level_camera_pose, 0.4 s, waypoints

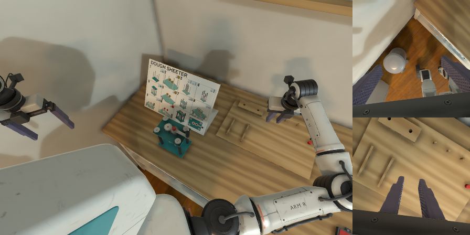R 369 721 428, 3 98 18, 98 0 -20, 32. L -523 542 323, 0 100 0, 95 0 30, 128. Base. Camera 890, -8 84 54, 100 10 0
R592680357503598518598500480032 L369635331500600500595500530128 B500500500

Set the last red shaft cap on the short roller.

R626691351510597522591500458032 L369636331
